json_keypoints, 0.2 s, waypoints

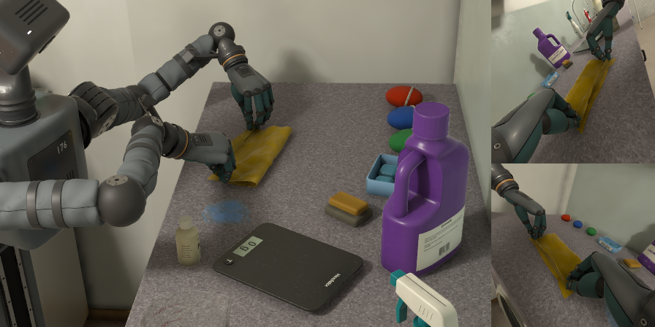R 269 312 25, -7 40 -92, 74 64 22, 0, tips 16 44 125, 22 55 127, 3 50 126, -13 49 121, -28 51 109. L 246 522 21, 20 -14 -97, -81 54 -24, 0, tips 13 -41 126, 21 -49 125, 4 -50 126, -13 -49 122, -28 -51 109. Camera 994 -954 879, -40 77 -50, 90 44 -5
{"right": {"points": [277.0, 264.8, 134.6, 261.6, 306.0, 22.5, 276.3, 318.8, 26.9], "thumb": [16.2, 43.7, 125.3], "index": [22.1, 54.7, 126.8], "middle": [3.1, 49.6, 126.3], "ring": [-12.6, 48.7, 121.5], "little": [-28.0, 50.8, 109.2]}, "left": {"points": [222.2, 538.8, 137.4, 238.1, 527.6, 18.6, 254.3, 516.8, 23.5], "thumb": [12.5, -41.5, 125.7], "index": [21.4, -49.3, 125.2], "middle": [4.0, -50.1, 126.4], "ring": [-12.9, -49.1, 121.6], "little": [-27.9, -50.8, 109.4]}}

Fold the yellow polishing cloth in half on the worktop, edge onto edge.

{"right": {"points": [274.9, 263.4, 137.2, 253.8, 299.5, 23.3, 280.0, 322.3, 31.3], "thumb": [15.2, 29.2, 124.3], "index": [21.1, 65.5, 125.9], "middle": [4.1, 61.4, 124.3], "ring": [-12.6, 61.6, 122.1], "little": [-27.6, 64.7, 109.3]}, "left": {"points": [219.8, 539.7, 139.0, 229.7, 532.7, 18.3, 257.9, 513.8, 26.8], "thumb": [14.9, -29.2, 124.7], "index": [21.4, -63.9, 126.2], "middle": [4.0, -62.5, 125.9], "ring": [-12.8, -65.3, 123.0], "little": [-28.4, -64.5, 110.0]}}
